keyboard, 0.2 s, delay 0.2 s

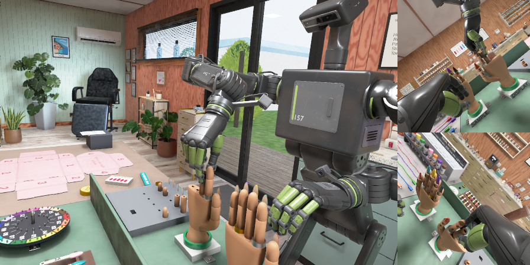R 25 215 543, 0 100 -2, -61 -1 -79, 3, tips 15 34 123, 17 58 125, 7 45 64, -10 43 57, -22 42 52. L 174 278 465, -63 75 -20, 71 66 24, 8, tips 15 -36 124, 21 -58 125, 4 -58 125, -12 -58 122, -28 -60 109. Camera 1218, 1 21 98, 100 -6 0

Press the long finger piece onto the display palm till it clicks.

R> d1 f3 w1 x3 ring 0 0 -1 L> d1 x1
